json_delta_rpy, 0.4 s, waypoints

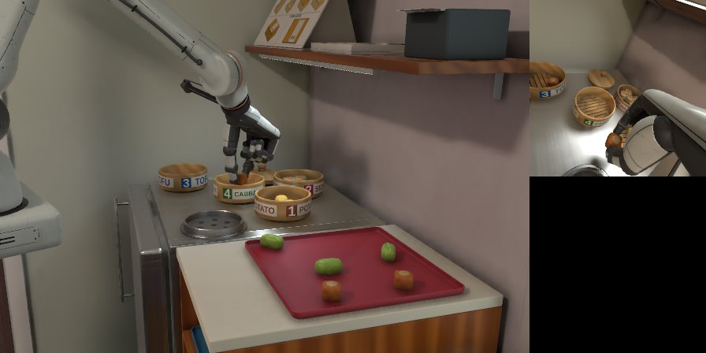R 608 -130 108, -6 15 -99, 96 30 -1, 12, tips 21 44 176, 22 89 177, 10 64 91, -14 59 82, -31 59 74. Base. Camera -117 -1175 440, 59 77 -26, 79 -61 0

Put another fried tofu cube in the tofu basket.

{"arm": {"position": {"x": -5.0, "y": 147.9, "z": -0.3}, "rotation": {"roll": 0.7, "pitch": 0.0, "yaw": 18.8}, "grip": 0.00, "thumb": {"thumb_x": 0.2, "thumb_y": 4.1, "thumb_z": -0.9}, "index": {"index_x": 0.5, "index_y": -4.0, "index_z": -0.9}, "middle": {"middle_x": -0.1, "middle_y": -0.5, "middle_z": 0.3}, "ring": {"ring_x": -0.2, "ring_y": 0.3, "ring_z": -0.4}, "little": {"little_x": 0.6, "little_y": -0.4, "little_z": 0.5}}, "base": {"forward": -0.1, "left": -0.1, "turn_left": 0.0}}
